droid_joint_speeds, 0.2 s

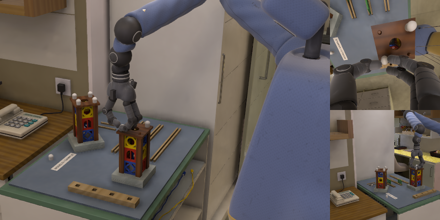R joints 117 19 -112 111 -69 21 -1, 674 12 226, -3 2 -100, -100 -1 3, 10, tips 0 -19 158, 15 14 161, -15 14 160. Torso joints 649. Base. Camera -287 1128 930, 53 -75 -39, -81 -58 4

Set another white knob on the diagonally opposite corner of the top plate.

[0.00, 0.00, 0.00, 0.00, 0.00, 0.00, 0.00, 0.90, 0.000, -0.015, 0.003, 0.000, 0.018, 0.000, 0.000, 0.015, 0.000, 0.000, 0.000, 0.000, 0.00]
